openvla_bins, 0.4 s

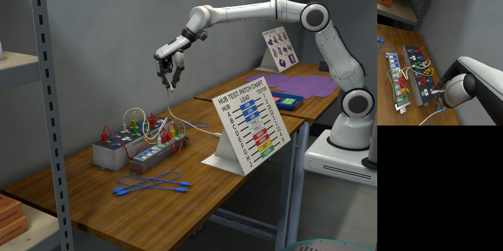R -78 -166 1658, -2 93 38, -99 4 -14, 0, tips 15 49 176, 24 72 176, 9 64 89, -15 61 80, -31 59 72. Base. Camera 1560, 1 -93 -36

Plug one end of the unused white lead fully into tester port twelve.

118 128 130 133 209 158 0 128 128 128 128 128 128 128 128 128 128 128 128 128 128 128 128 128 128
